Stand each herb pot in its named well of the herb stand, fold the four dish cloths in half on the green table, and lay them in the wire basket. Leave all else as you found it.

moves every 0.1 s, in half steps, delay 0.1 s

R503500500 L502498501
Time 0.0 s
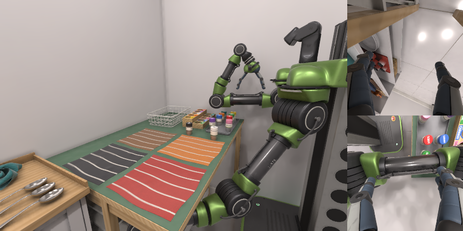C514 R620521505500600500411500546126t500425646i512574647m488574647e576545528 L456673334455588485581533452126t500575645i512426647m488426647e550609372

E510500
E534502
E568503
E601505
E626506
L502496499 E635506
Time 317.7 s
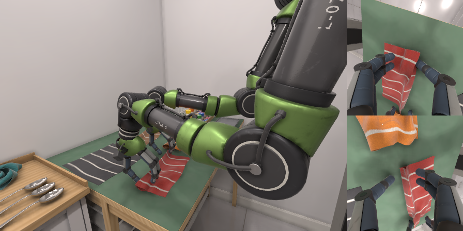C514 R487577407534593487584463459045t500469646i512530647m488531647e568525393 L474577359534593487411536527045t500531646i512470647m488470647e535529304

R497464502505500511500 L494464501504500510500
R489464505505502511500 L485464507505500511500
R476466508506504513500 L469466515504502514500
R464466513507508515500 L452466525506504517500
R451466516508510516500 L438466532507506519500
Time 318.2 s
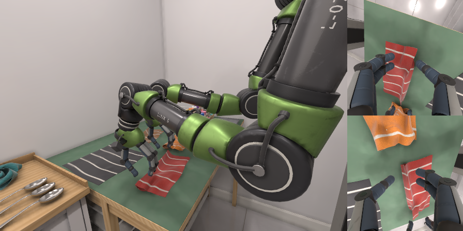C514 R486570408527596490586471458045t500469646i512530647m488531647e570526393 L472570360527596490409529528045t500531646i512470647m488470647e535529304

R446464520507510519500 L432466535507508519500
R443464519507510519500 L430464535507508519500
R446464520509510518500 L430464535507508519500
R449466516509510518500 L433466533509506518500
R455470514508510516500 L440470528508506516500
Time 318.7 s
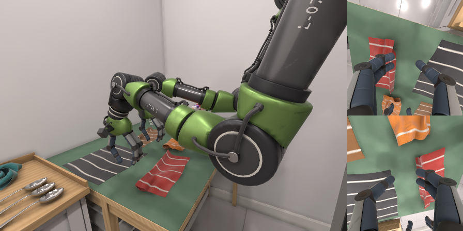C514 R474563412514599494585485450045t500469646i512530647m488531647e565524394 L457563368514599494407515534045t500531646i512470647m488470647e528526309

R464478511506508513500 L454478522506504513500
R478484509504506510500 L469482515504502510500
R489490505 L485490507
R497494502 L495494503502500503500
R500496500501500502500
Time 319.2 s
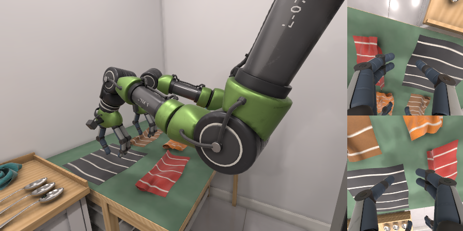C514 R466559415505600497583494445045t500469646i512530647m488531647e562523394 L448559372505600497407506537045t500531646i512470647m488470647e524525312

hold
hold
R497502502t500505500i500496500m500496500 L495502503t500495500i500504500m500504500
R489508505i500495500m500495500 L484508505500502500500t500497499i500503499m500503499
R473516510501500502500t500501500i500499500m500499500 L464516511t500491498i500507499m500507499
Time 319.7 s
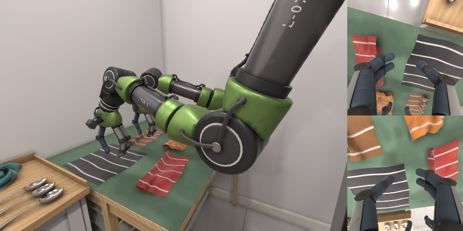C514 R466558415504600497584495445044t500469646i512530647m488530647e562523394 L447558373505600498407505537044t500531646i512470647m488470647e524525312

R457524515t500505499i500496499m500496499 L445524518501504502500t500498500i500501500m500502500
R443534522t500501500i500499500m500498500 L425534524t500493498i500505499m500505499
R433540525502500503500t500505499i500497499m500497499 L411538528502504503500t500502501i500500501m500500501
R427542527t500499500i500500501m500499500 L405542529502504503500
R427542527 L406542531503504505500
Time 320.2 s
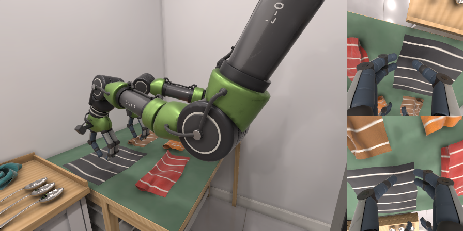C514 R457564418504600498584495445034t500475645i512526646m488526646e554519396 L435564376504600498408505539031t500523644i512476646m488476646e516520317

R431540525502500503500 L409540529503504505500
R438538522 L419536525
R452534518500500504500 L435532520502504503500
R464530513 L453528515
R476528510 L471530511
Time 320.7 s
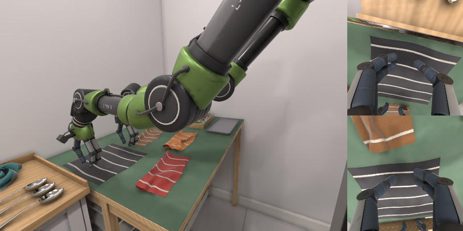C514 R442573424503600499584497445035t500474645i512526647m488525646e541509399 L416573382502600499409503542035t500527645i512475647m488474647e501510325

R484528508501500502500 L484530508
R492528505 L490528504
R495524503 L495522503
R500520500 L498518501
R500514500 L500514500
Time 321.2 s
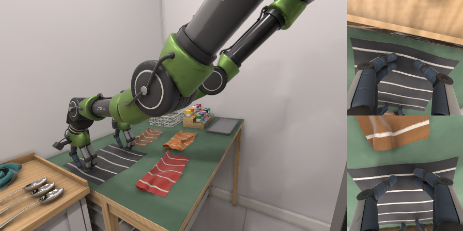C514 R438580425502600499584498445035t500474645i512526647m488525646e535504400 L411579384502600499410502543035t500527645i512475647m488474647e496504328

L502508499
hold
Ri500499499
hold
Li500500499
